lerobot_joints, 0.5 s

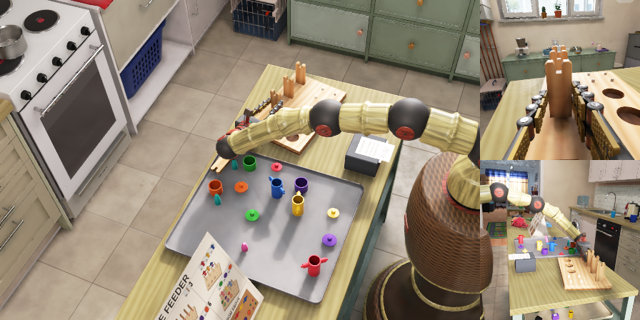R joints 17 80 15 37 -74 95 -46, 633 -463 69, -52 -84 -14, -85 53 0, 36. Torso joints 248. Base. Camera 557 1012 1580, 9 -63 -77, -100 -6 -7
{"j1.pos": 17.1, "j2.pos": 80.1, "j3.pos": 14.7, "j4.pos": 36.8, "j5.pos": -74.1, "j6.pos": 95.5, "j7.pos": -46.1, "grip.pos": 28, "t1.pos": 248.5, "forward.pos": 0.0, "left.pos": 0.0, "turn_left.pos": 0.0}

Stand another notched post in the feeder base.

{"j1.pos": 17.1, "j2.pos": 80.3, "j3.pos": 14.6, "j4.pos": 36.6, "j5.pos": -74.1, "j6.pos": 95.6, "j7.pos": -46.3, "grip.pos": 46, "t1.pos": 248.5, "forward.pos": -0.1, "left.pos": -0.1, "turn_left.pos": 0.0}
